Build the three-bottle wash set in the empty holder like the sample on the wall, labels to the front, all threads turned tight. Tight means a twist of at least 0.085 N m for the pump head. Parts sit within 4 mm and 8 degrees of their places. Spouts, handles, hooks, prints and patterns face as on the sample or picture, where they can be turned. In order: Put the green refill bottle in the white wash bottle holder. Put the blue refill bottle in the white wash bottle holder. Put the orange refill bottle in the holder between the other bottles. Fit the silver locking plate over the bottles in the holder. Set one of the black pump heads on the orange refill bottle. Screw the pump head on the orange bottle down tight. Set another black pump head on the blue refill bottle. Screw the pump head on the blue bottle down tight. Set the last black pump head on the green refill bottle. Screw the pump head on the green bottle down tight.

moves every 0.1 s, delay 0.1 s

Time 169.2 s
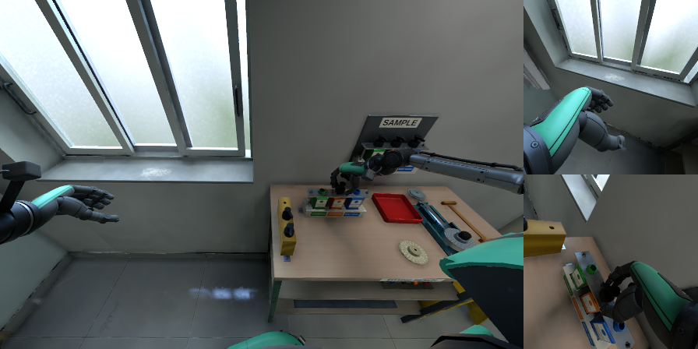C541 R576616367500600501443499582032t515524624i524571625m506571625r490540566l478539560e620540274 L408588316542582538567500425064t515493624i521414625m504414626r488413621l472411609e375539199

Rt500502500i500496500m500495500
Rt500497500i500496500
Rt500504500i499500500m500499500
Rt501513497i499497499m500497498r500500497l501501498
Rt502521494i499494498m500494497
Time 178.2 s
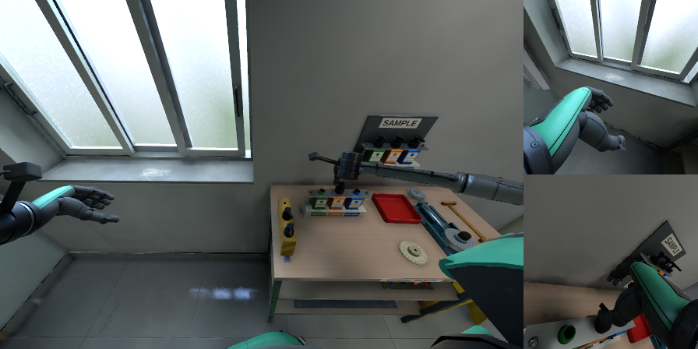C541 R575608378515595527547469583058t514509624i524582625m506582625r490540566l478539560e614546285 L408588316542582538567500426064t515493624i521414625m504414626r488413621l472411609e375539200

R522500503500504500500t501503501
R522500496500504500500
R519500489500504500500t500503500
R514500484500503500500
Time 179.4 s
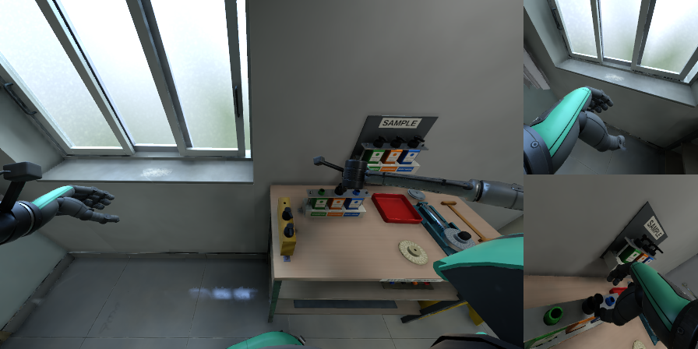C541 R579608367520595524559469574055t514512624i524582625m506582625r490540566l478539560e616545281 L408588316542582538567500426064t515493624i521414625m504414626r488413621l472411609e375539200

R488500518499504500500
R495500521500504500500t501498500
R504500521500504500500
R512500518500504500500
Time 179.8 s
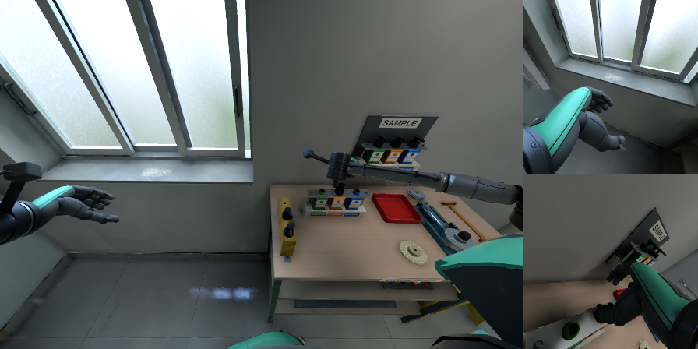C541 R575609374521595523564469571057t514510624i524582625m506582625r490540566l478539560e611549289 L408588316542582538567500426064t515493624i521414625m504414626r488413621l472411609e375539200

R518500512500504500500t501501501
R521500506501503500500t501502501e503494498
R522500498501503500500
R521500492500504500500t501503500
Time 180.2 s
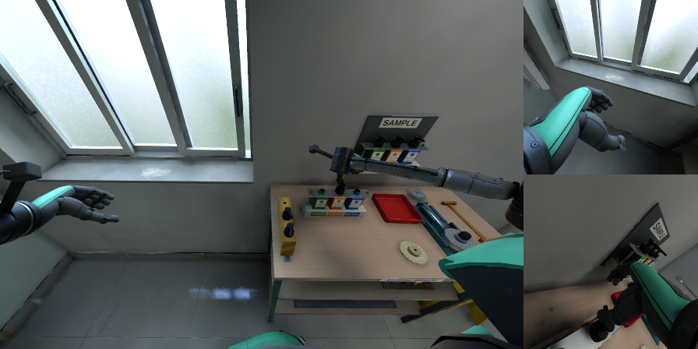C541 R582609379522595522567469567058t515509625i524582625m506582625r490540566l478539560e610548290 L408588316542582538567500425064t515493624i521414625m504414626r488413621l472411609e375539200

R516500486500504500500t500503500
R511500483500503500500
R505500483500503500500
R501500485t498500499
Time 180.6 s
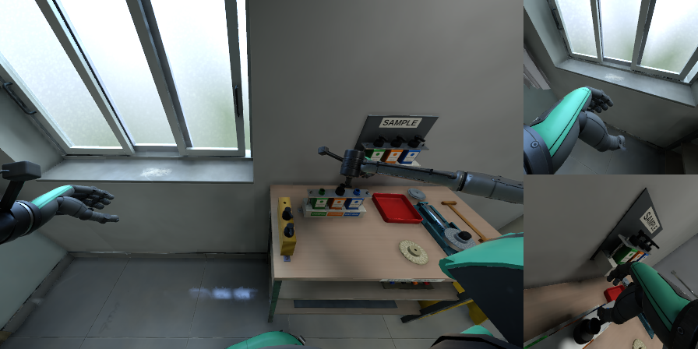C541 R588609373523595521571469564055t517512625i524582625m506582625r490540566l478539560e613546285 L408588316542582538567500425064t515493624i521414625m504414626r488413621l472411609e375539199

R497500487500502500500
R496500489
R497494495499501500500t499498500
R500488500
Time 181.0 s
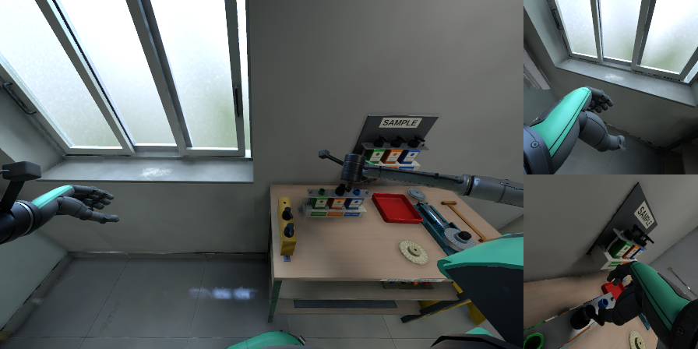C541 R588609368523595520572469562054t515513624i524582625m506582625r490540566l478539560e615545283 L408588316542582538567500425064t515493624i521414625m504414626r488413621l472411609e375539199

R499488500497500503500
R495492496495500507500
R491496491493500509500
R489497489491500510500
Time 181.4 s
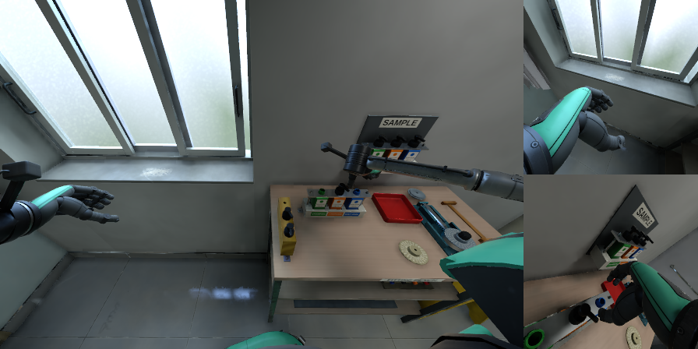C541 R586605367517597515574477563056t515512624i524582625m506582625r490540566l478539560e616544282 L408588316542582538567500425064t515493624i521414625m504414626r488413621l472411609e375539199

R490499489491500510500
R491499490492500509500
R493500492494500508500
R495499494495500506500
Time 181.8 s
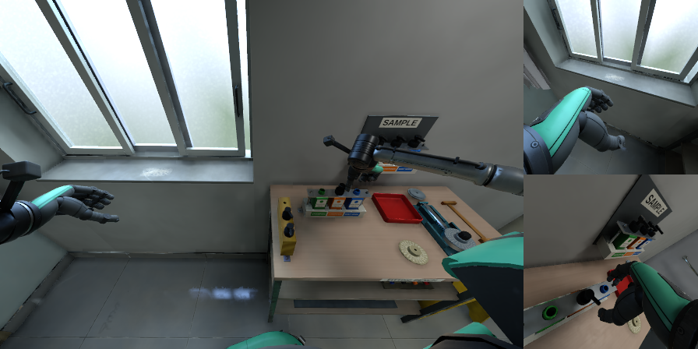C541 R581604362504600503576495565056t515512624i524582625m506582625r490540566l478539560e617542281 L408588316542582538567500425064t515493624i521414625m504414626r488413621l472411609e375539200

R497499497
hold
hold
hold
R495502506t500505500i500495500m500495500
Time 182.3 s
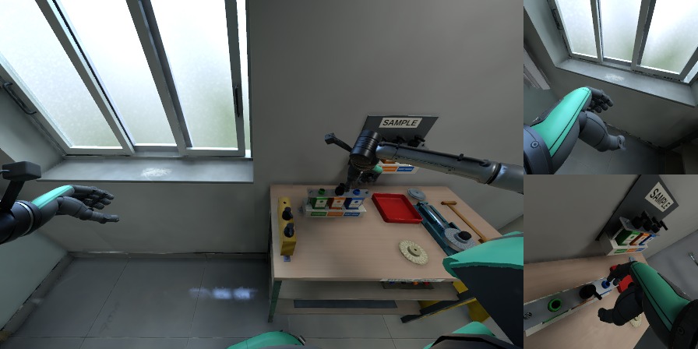C541 R580604361500600500576500565056t515512624i524582625m506582625r490540566l478539560e617542280 L408588316542582538567500425064t515493624i521414625m504414626r488413621l472411609e375539200

R491505512
R489510514t500505500i500495500
R490515513t500504500i500496500m500496500
R493519507t500504500m500498500l501500499
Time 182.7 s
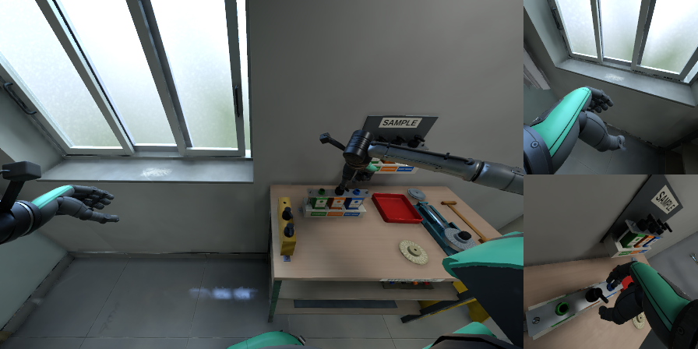C541 R577606364500600500576500565047t515516624i524577625m506578625r490540566l478539560e614544285 L408588316542582538567500426064t515493624i521414625m504414626r488413621l472411609e375539200

R498521502t500501500l501500500
R501521500t500504500i499498500m500498500
R500518500t501511498i499494499m500494499r500500498l500501498
R500511500t500503500i500498500m500499500r500500499l500501500
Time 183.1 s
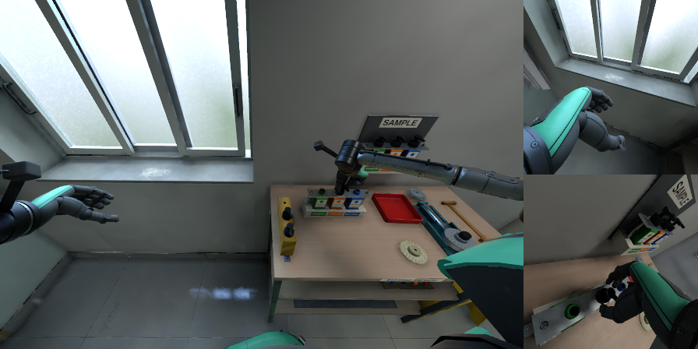C541 R575615366500600500576500565041t515519624i524574625m506575625r490540566l479539560e612547287 L408588316542582538567500425064t515493624i521414625m504414626r488413621l472411609e375539200

Rt500497500i500502500r500500501l500500501
Rt499493501r500500501l500499501
hold
Rt500502500i500498500m500498500
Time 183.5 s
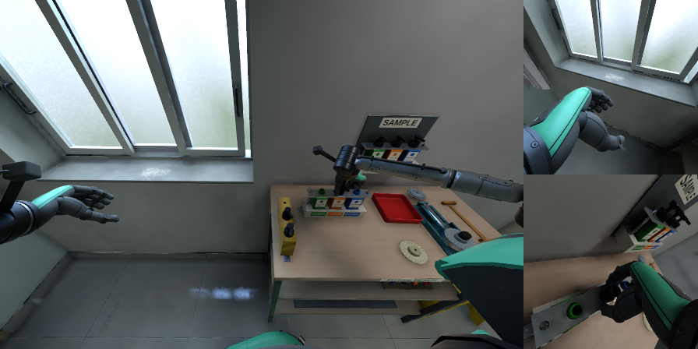C541 R575618366500600500576500565038t515521624i523574625m506574625r490540566l479539560e611548288 L408588316542582538567500425064t515493624i521414625m504414626r488413621l472411609e375539199

Rt500506500i500492500m500492500
Ri500491500m500491500
Rt500504500i500496500m500496500
Rt500504500i500501500m500497500
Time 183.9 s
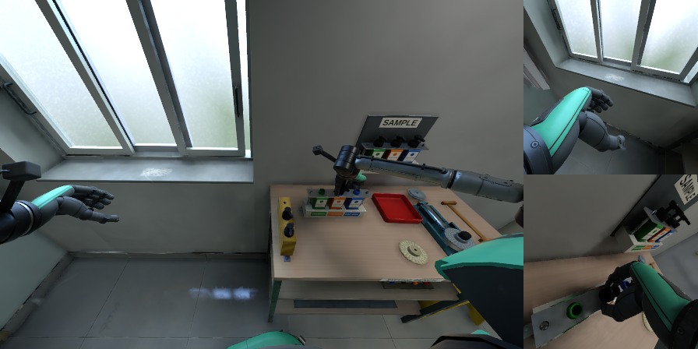C541 R575618366500600500576500565029t515524624i523568625m506568625r490540566l479539559e611548288 L408588316542582538567500425064t515493624i521414625m504414626r488413621l472411609e375539199

Rt501504499i500498499
Rt501512497i499494498m500495498r500500498l500501498
Rt502519494i499490497m500492496r500500497l501500497
R500500500500503500500t501516496i499492499m500493497r500500497l501501497
R500499500500517500500t501513497m500494498r500500497l501501497
